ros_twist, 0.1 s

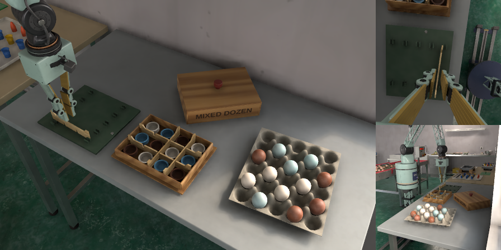R 624 -228 79, 0 0 -100, -100 4 0, 16. Base. Camera 128 -983 876, 59 36 -72, 53 -85 1

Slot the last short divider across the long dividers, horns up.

twist: {linear: {x: -0.001, y: 0.000, z: -0.065}, angular: {x: 0.00, y: 0.00, z: 0.00}}
gripper: {position: 0.016}
cmd_vel: {linear: {x: 0.000, y: 0.000}, angular: {z: 0.00}}
